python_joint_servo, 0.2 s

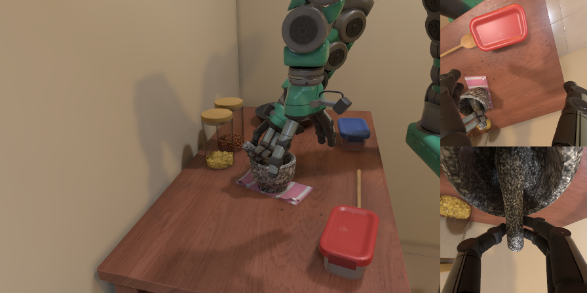R joints -15 8 -3 33 -13 -4 -74, 634 -49 121, 59 17 -79, -27 96 0, 19, tips 0 -17 144, 12 20 146, -12 19 146. L joints -12 5 11 25 -24 22 -114, 533 196 222, 0 0 -100, 64 77 0, 126, tips 0 89 137, 12 -88 138, -12 -88 138. Camera 607 798 520, 13 -90 -41, -99 -11 -6
right.servo_j([-0.263, 0.132, -0.044, 0.577, -0.221, -0.078, -1.291])
right.gripper.move(0.019)
right.move_thumb(0.000, -0.017, 0.144)
right.move_index(0.012, 0.020, 0.146)
right.move_middle(-0.012, 0.019, 0.146)
left.servo_j([-0.202, 0.088, 0.194, 0.437, -0.412, 0.381, -1.994])
left.gripper.move(0.126)
left.move_thumb(0.000, 0.089, 0.137)
left.move_index(0.012, -0.088, 0.138)
left.move_middle(-0.012, -0.088, 0.138)

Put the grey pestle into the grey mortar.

right.servo_j([-0.263, 0.133, -0.044, 0.577, -0.221, -0.079, -1.290])
right.gripper.move(0.004)
right.move_thumb(0.000, 0.018, 0.123)
right.move_index(0.012, -0.011, 0.131)
right.move_middle(-0.012, -0.011, 0.131)
left.move_thumb(0.000, 0.090, 0.136)
